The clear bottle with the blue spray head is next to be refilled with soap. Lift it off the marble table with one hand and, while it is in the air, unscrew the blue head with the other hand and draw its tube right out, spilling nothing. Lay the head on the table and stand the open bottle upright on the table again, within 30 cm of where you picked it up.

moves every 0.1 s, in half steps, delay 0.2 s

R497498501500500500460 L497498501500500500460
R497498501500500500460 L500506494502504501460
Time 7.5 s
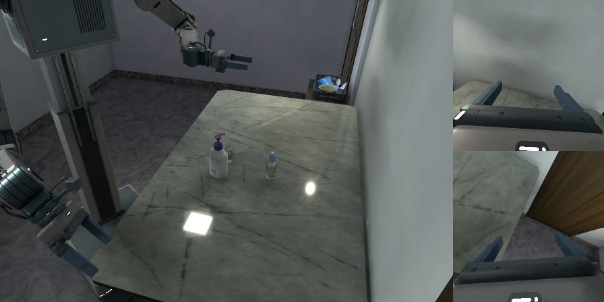C536 R427656362565573481510467406110e334638440 L517613540597507478480487403110e447604640

R497498501500500500460 L507522483504510501460
R498498499500500500460 L516548465508522501460
R498498499500500500460 L523574447512536503474
R498498499500500500465 L529596432516546504500
L532610424519554505500
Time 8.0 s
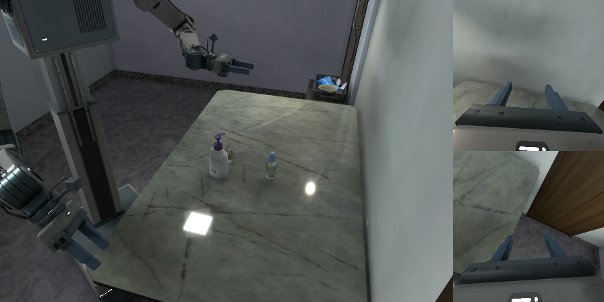C536 R427656362565573481510467406066e334638440 L519617537596508473474489404070e445606639

L533620423519558505500
L531624426517562505500
L528626429516564504500
L526626435515568506500
L524626440513570505500
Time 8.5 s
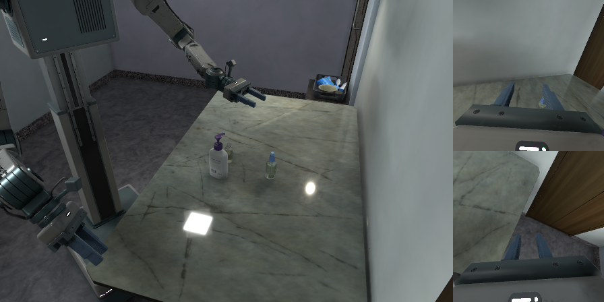C536 R427656362565573481510467406031e334638440 L527645519575518436435500424058e443615633

L521624448510570506500
L517620457505570504500
L512614464503566503500
L505594470500556504500
R497496501 L500568478500544504500
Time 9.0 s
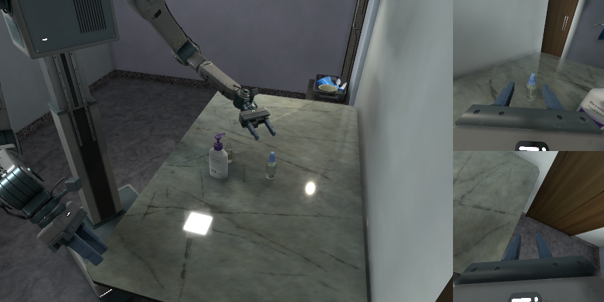C536 R427656362565573481510467406031e334638440 L533671507536525410407502463058e449627614

L496540488501528503500
hold
hold
hold
R497498501
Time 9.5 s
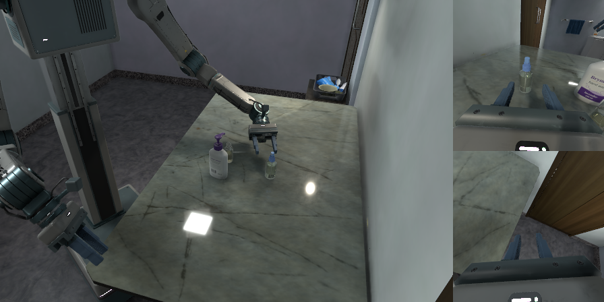C536 R427656362565573481510467406031e334638440 L534686502506525403400500493058e458632594

hold
hold
hold
R497496501 L497494501
hold
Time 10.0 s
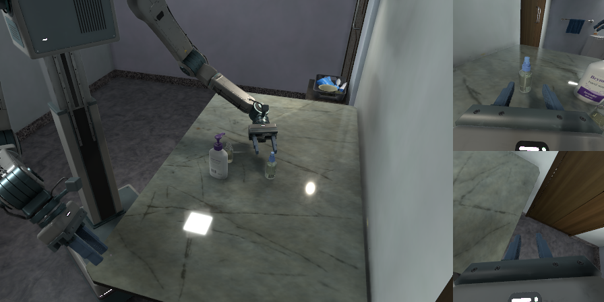C536 R427656362565573481510467406031e334638440 L534686502506526404400500493058e458632594

hold
hold
L502504490
L505512476
L509522456499502502500
L512528438
